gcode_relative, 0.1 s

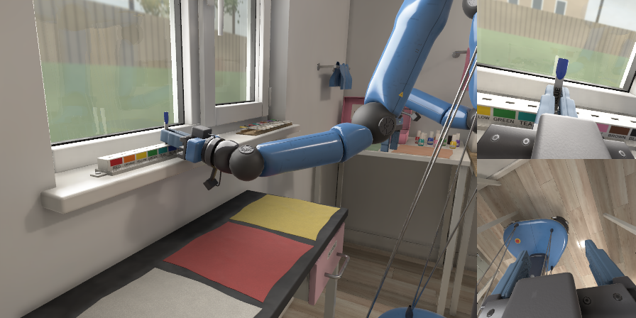R 332 -248 906, 1 5 -100, 6 -100 -5, 87. L 488 670 1034, 94 28 19, 29 -96 0, 11. Base. Camera -218 1093 1163, 71 -66 -23, -68 -73 0

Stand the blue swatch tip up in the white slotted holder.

T2 G91 G1 X0.0 Y0.0 Z0.0 A0.0 B0.0 C0.0 S23.2
